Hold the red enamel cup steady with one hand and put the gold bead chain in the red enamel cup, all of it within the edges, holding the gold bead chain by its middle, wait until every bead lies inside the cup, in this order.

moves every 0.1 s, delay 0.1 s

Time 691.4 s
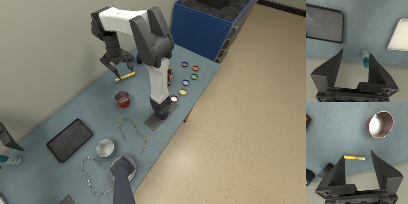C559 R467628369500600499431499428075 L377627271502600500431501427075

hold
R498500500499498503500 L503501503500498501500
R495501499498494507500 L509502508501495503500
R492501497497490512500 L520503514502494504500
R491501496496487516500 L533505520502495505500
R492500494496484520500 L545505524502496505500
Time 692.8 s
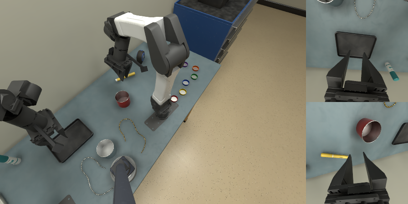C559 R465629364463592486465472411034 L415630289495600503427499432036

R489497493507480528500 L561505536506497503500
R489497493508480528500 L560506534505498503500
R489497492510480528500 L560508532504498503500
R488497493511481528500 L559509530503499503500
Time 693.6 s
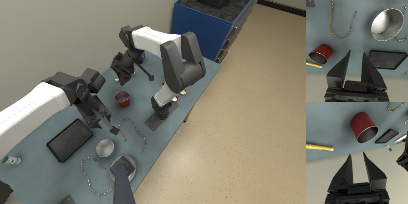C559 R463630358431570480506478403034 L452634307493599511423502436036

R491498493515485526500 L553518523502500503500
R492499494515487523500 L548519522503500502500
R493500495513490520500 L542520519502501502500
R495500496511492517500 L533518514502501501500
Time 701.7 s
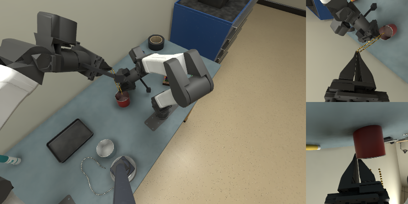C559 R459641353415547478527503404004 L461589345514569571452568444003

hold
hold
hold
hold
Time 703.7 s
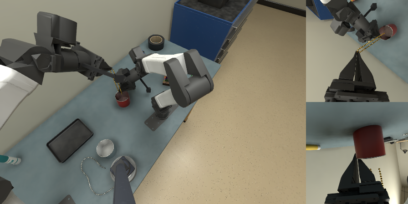C559 R459641353415547478527503404004 L461589345514569571452568444003

hold
hold
hold
hold
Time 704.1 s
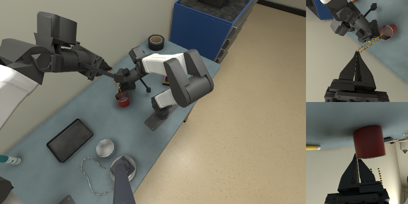C559 R459641353415547478527503404004 L461589345514569571452568444003

hold
hold
hold
hold
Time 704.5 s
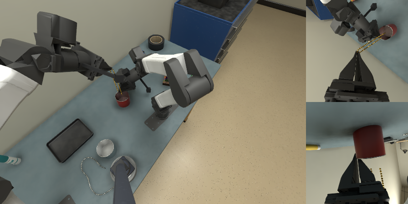C559 R459641353415547478527503404004 L461589345514569571452568444003

hold
hold
hold
hold
hold
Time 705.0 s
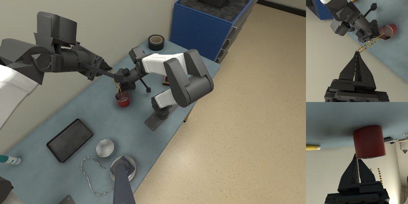C559 R459641353415547478527504404004 L461589345514569571452568444003

hold
hold
L498488501505498498500
L498491504505497497500
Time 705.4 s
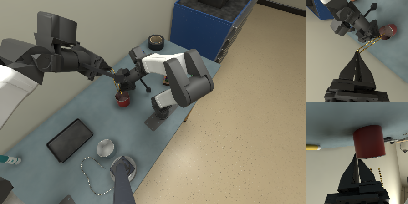C559 R459641353415547478527504404004 L461589345514569571452568444003

L497500505
L497511506503496498500
L496523506500495499500
L496533507498495499500
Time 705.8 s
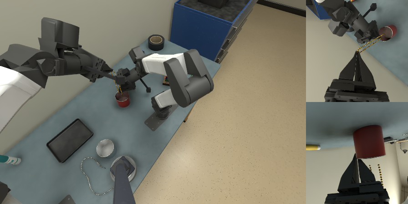C559 R459641353415547478527504404004 L461593346514569571454568443003

L497541508497495500500
L498548508496495500500
L499553509495495500500
L501556510494495501500
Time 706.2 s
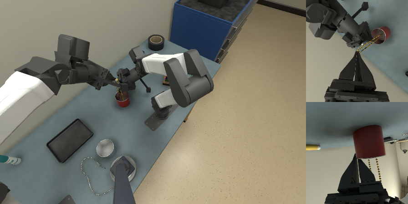C559 R459641353415547478527504404004 L461608345511574566455563437003

L502558511494495501500
L503559510495495501500
L502558507495496501500
L501554505
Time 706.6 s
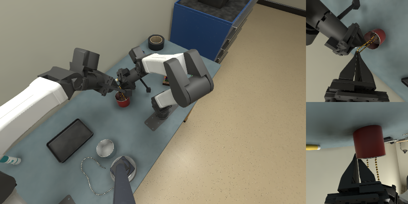C559 R459641353415547478527504404004 L461621347509578562456559432003

L501548505498498500500
L500545504499498500500
L500541503499498500500
L500537501
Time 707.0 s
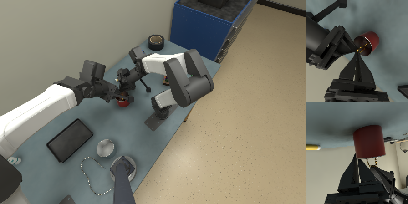C559 R459641353415547478527504404004 L461634346507580559456556430003

L499531501499499500500
L500525501
hold
L500514502
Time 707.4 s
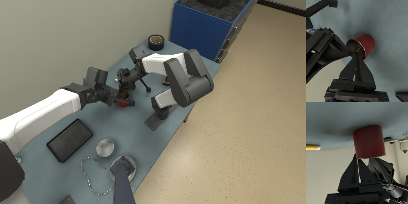C559 R459641353415547478527504404004 L461640346507581559456556429003

L500513501499499501500
hold
L499513500
hold
hold
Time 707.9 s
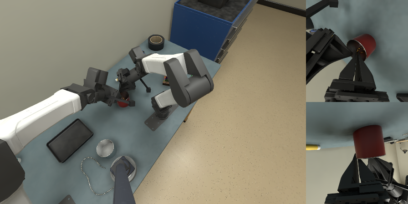C559 R459641353415547478527504404004 L461640346507580560456556430003

hold
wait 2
L499512500498499501513
hold
hold
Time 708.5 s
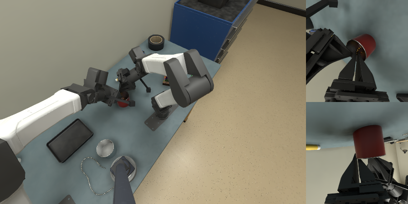C559 R459641353415547478527504404004 L461640346507580559456556430016

hold
hold
L499511500
hold
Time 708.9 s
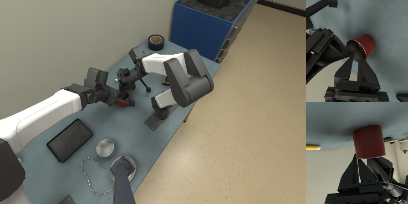C559 R459641353415547478527504404004 L461641346507580559456556430016

L496503496
L493494491497500501500
L489483484497501501500
L485471476
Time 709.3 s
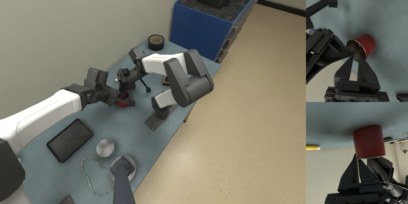C559 R459641353415547478527504404004 L461641346507581559456555429016

L481459469499502501500
L477454463499502500534
L476456461
L476464460
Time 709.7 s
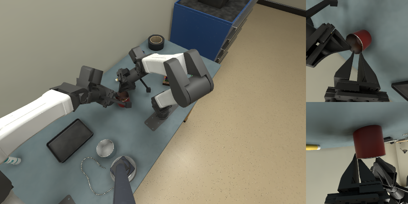C559 R459641353415547478527504404004 L457633340507581558456555429020

L478472461497502500500
L480477464497502500500
L484481470498501500500
L488485477
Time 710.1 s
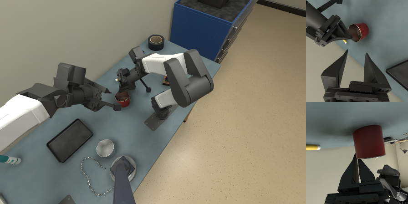C559 R459641353415547478527504404004 L451621332508580560456556430050

L492490483
hold
hold
hold
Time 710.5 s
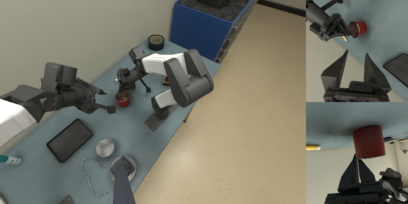C559 R459641353415547478527504404004 L449617328508580560456557430050

R502506499500501498524
hold
hold
hold
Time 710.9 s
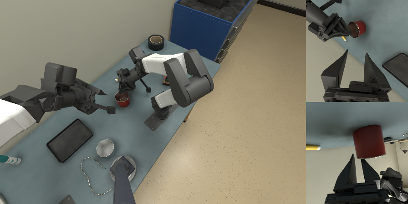C559 R459641353415547478527504404027 L449618327508580559456556430050

R501504500
R504500497499500497500
R507496493498499495500
R510486491498497495500
R512474493501495496500
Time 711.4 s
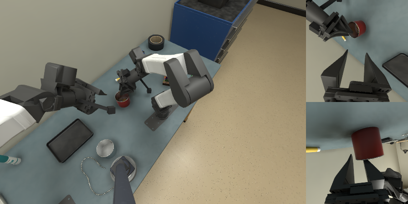C559 R460641352416549477527501404028 L449618327508580559456556430050

R514464498503494499500
R518462502503494501522
R522466505501496502500
R524470507498497503500
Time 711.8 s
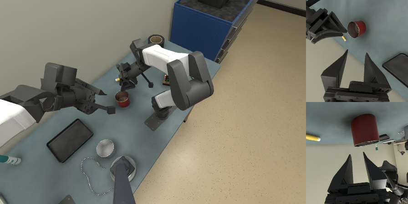C559 R463632355417551478529505404045 L449618327508580559456556430050

R523475508497498504500
R522478510496500505500
R517480508497500506500
R512483506499500505500
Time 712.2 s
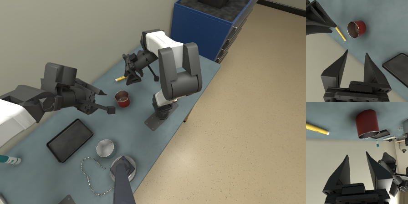C559 R471626361416550479526503403050 L449618327508580559456556430050

R505486502500499505500
hold
R499492500
hold
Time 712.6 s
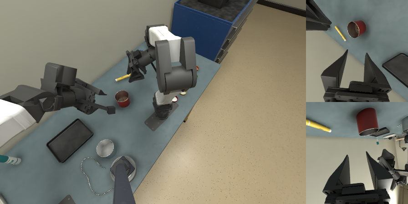C559 R473624361415548478526503404050 L449618327508580559456556430050

hold
hold
hold
hold
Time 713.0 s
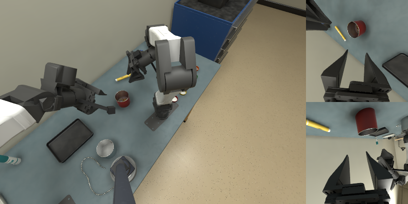C559 R473624361415548478527503404050 L449618327508580559456556430050

hold
hold
hold
hold
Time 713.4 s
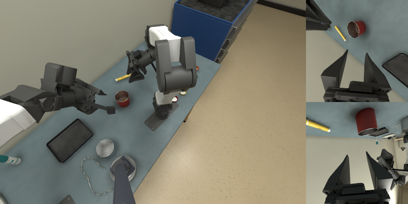C559 R473624361415548478527503404050 L449618327508580559456556430050

hold
hold
hold
hold
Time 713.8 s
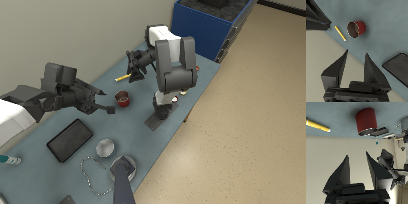C559 R473624361415548478527503404050 L449618327508580559456556430050

done
